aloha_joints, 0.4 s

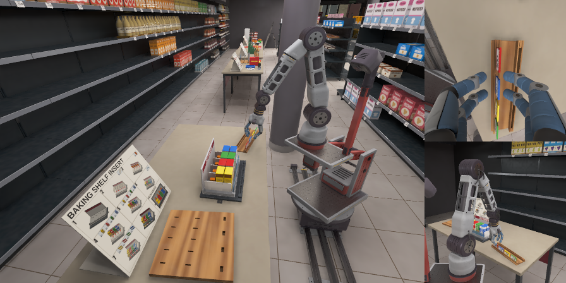R joints 33 8 142 -3 19 21, 607 -205 89, 15 -12 -98, 62 -76 19, 28, tips 18 -22 146, 18 22 147, -18 22 147, -18 -22 147. Torso joints 368. Base. Camera 1408 766 747, -41 -77 -49, -87 48 -4
[0.572, 0.147, 2.474, -0.057, 0.325, 0.368, 0.22, 0.018, -0.022, 0.146, 0.018, 0.022, 0.147, -0.018, 0.022, 0.147, -0.018, -0.022, 0.147, 0.368, 0.000, 0.000, 0.000]

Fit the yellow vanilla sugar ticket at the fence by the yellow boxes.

[0.818, 0.204, 2.386, 0.017, 0.511, 0.089, 0.22, 0.018, -0.022, 0.146, 0.018, 0.022, 0.147, -0.018, 0.022, 0.147, -0.018, -0.022, 0.147, 0.368, 0.000, 0.000, 0.000]
